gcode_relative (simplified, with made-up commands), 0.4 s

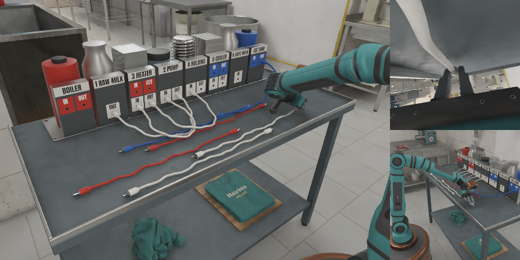R 689 -71 28, 29 -75 -60, 93 36 0, 16. Camera -299 642 568, 84 -21 -51, -23 -97 2

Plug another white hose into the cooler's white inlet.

G91 G1 X26.4 Y61.2 Z35.8 A0.2 B-0.4 C16.1 S0.4
